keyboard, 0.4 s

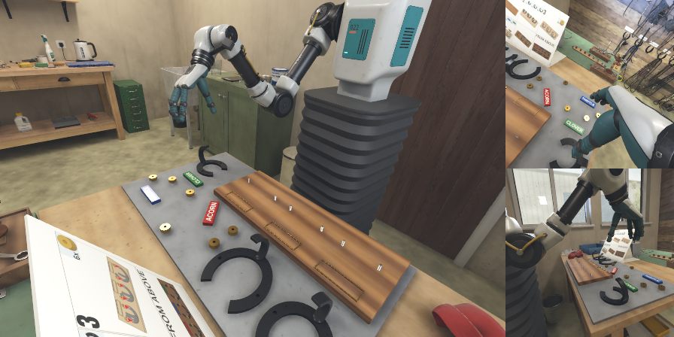R -151 219 692, 19 97 -16, -67 0 -74, 96, tips 15 -12 123, 21 105 124, 4 106 125, -13 107 122, -28 104 102. Base. Camera 447, 2 50 87, 100 -5 0

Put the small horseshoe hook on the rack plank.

> a15 f43 w65 k6 l6 x31 thumb 0 18 1 index 0 -18 1 middle 0 -17 0 ring 0 -17 0 little 1 -13 5
